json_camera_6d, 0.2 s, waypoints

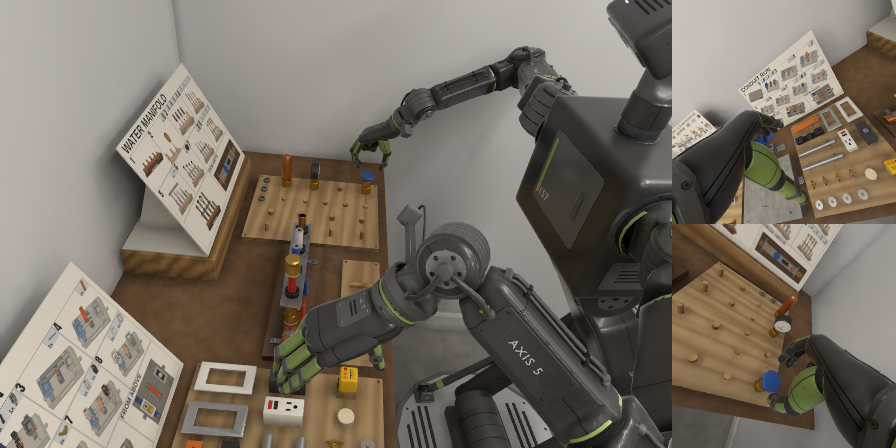R 94 -165 1363, -8 76 64, -97 -22 14, 50, tips 15 14 124, 24 79 126, 7 79 125, -10 40 66, -21 39 60. L -4 174 609, -7 77 64, 99 1 11, 96, tips 15 12 123, 21 -106 124, 4 -106 125, -13 -107 122, -28 -104 102. Base. Camera 1635, 8 -77 -64
{"right": {"position": [0.094, -0.165, 1.363], "rotation": [-0.245, 0.609, -0.754, -0.966, -0.216, 0.140], "gripper": 0.050, "thumb": [0.015, 0.014, 0.124], "index": [0.024, 0.079, 0.126], "middle": [0.007, 0.079, 0.125], "ring": [-0.010, 0.040, 0.066], "little": [-0.021, 0.039, 0.060]}, "left": {"position": [-0.004, 0.174, 0.609], "rotation": [-0.081, -0.641, 0.763, 0.994, 0.006, 0.110], "gripper": 0.096, "thumb": [0.015, 0.012, 0.123], "index": [0.021, -0.106, 0.124], "middle": [0.004, -0.106, 0.125], "ring": [-0.013, -0.107, 0.122], "little": [-0.028, -0.104, 0.102]}, "base": [0.000, 0.000, 0.000]}

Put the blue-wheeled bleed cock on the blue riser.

{"right": {"position": [0.094, -0.162, 1.366], "rotation": [-0.246, 0.608, -0.755, -0.966, -0.217, 0.140], "gripper": 0.050, "thumb": [0.015, 0.014, 0.125], "index": [0.024, 0.080, 0.126], "middle": [0.007, 0.079, 0.125], "ring": [-0.010, 0.041, 0.066], "little": [-0.022, 0.039, 0.059]}, "left": {"position": [-0.004, 0.174, 0.609], "rotation": [-0.081, -0.642, 0.763, 0.994, 0.006, 0.111], "gripper": 0.096, "thumb": [0.015, 0.012, 0.123], "index": [0.021, -0.106, 0.124], "middle": [0.004, -0.106, 0.125], "ring": [-0.013, -0.107, 0.122], "little": [-0.028, -0.104, 0.102]}, "base": [0.000, 0.000, 0.000]}
